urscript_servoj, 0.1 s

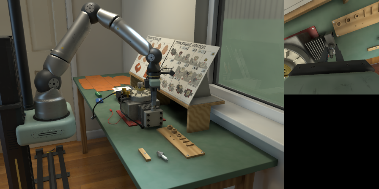R joints -25 35 -50 108 34 52 153, 512 -108 139, 0 0 -100, -25 -97 0, 22. Torso joints 489. Base. Camera 42 -1212 539, 33 90 -29, 94 -35 0
servoj([-0.4396, 0.6077, -0.8681, 1.8928, 0.5854, 0.9129, 2.6777])
rq_move(203)
set_torso([0.489])
set_base([0.000, 0.000, 0.0000])

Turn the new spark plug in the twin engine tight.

servoj([-0.4018, 0.5904, -0.8154, 1.8889, 0.5436, 0.9056, 2.5015])
rq_move(178)
